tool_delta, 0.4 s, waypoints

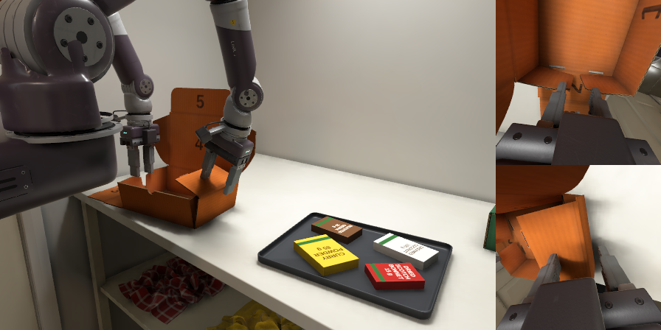R -74 266 815, -32 93 20, 78 38 -50, 61. L -291 278 951, -3 100 -4, -54 -5 -84, 37. Base. Camera 362, 0 27 96, 100 1 0

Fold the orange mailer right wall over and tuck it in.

R502484523493500500509 L500500513493500499490 B500500500
